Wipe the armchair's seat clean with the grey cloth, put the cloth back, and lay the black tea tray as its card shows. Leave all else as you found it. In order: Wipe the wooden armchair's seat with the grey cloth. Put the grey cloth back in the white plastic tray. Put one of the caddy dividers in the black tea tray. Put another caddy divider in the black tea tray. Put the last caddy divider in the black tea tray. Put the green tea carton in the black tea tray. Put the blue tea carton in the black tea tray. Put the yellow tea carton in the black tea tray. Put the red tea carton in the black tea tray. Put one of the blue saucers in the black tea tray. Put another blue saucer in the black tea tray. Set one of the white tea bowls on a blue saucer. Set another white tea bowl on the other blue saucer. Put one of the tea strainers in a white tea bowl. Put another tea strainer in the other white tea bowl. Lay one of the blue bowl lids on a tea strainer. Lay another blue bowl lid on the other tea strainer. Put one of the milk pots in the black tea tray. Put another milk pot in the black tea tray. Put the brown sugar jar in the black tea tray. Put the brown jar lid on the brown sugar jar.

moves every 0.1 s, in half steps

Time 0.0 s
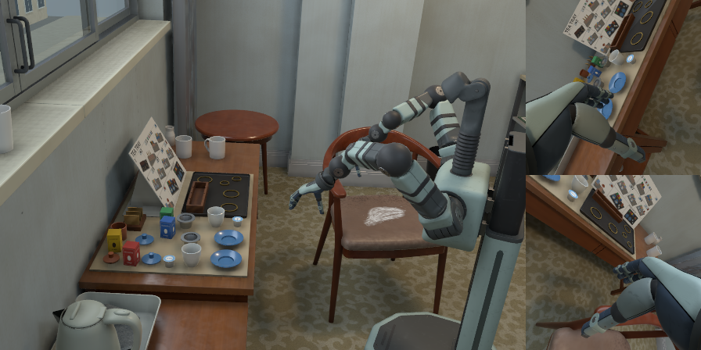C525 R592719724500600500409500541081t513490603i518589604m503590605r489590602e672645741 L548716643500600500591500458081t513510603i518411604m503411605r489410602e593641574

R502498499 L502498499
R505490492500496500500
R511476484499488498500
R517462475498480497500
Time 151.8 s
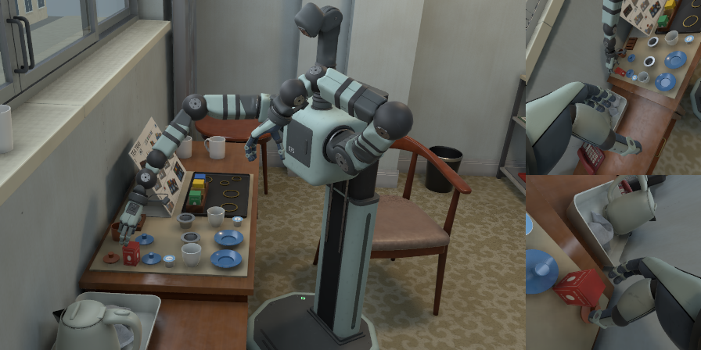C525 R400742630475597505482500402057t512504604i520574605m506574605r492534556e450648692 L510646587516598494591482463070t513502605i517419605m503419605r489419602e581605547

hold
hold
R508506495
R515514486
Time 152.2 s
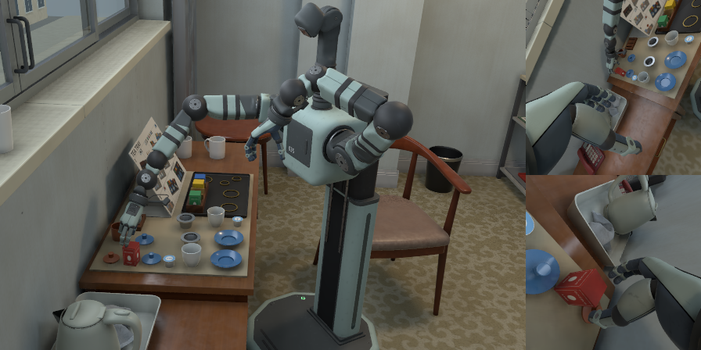C525 R400743630474597505482500402057t512504604i520574605m506574605r492534556e450649692 L510646587516598494591482463070t513502605i517419605m503419605r489419602e581605547

R513524487
R507530493
R504532500
R503528501
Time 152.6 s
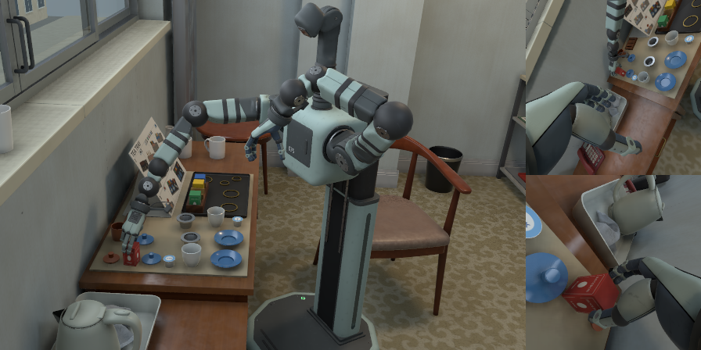C525 R402749628475597505482500402057t512504604i520574605m506574605r492534556e450653689 L510646587516598494591482463070t513502605i517419605m503419605r489419602e581605547

R503516501
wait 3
R501498502
Rt500502500i500499500m500498500
Rt500506500i500495500m500495500
Rt500509500i500492500m500491500
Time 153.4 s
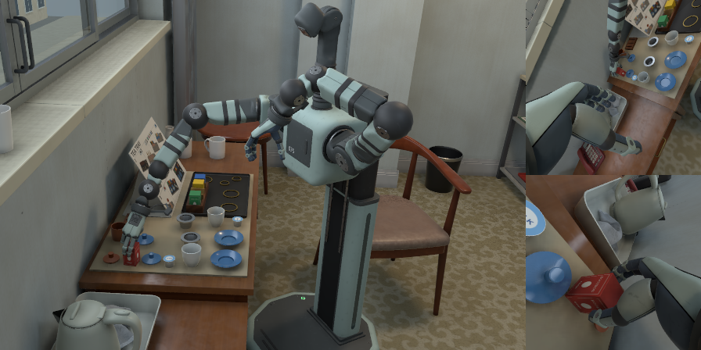C525 R402751628475597505482500402056t512505604i520574605m506573605r492534556e450655689 L510646587516598494591482463070t513502605i517419605m503419605r489419602e581605547

Rt500511500i500490500m500489500
Rt500501500i500499500m500499500
Rt500505499i499498499m500498499r500500499
R501494502t500508499i499498500m500497499r500500497
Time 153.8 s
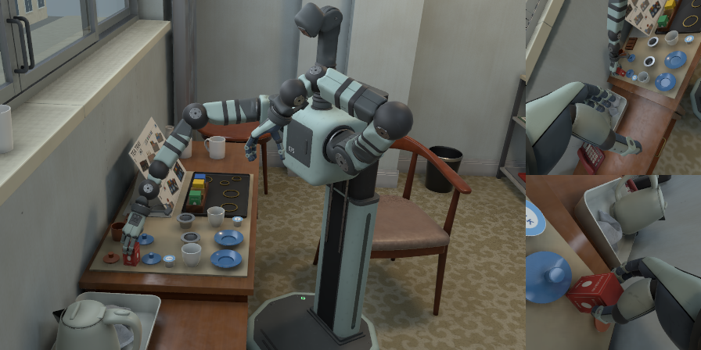C525 R402751628475597505482500402042t513512605i520566606m506566606r492534556e450655689 L510646587516598494591482463070t513502605i517419605m503419605r489419602e581605547

R501478502500502500500
R504458507500504500500t501508499i500495500m500495499
R512446530500512500500r500500498
R520442558500520500500t501508499m499494499r500500498
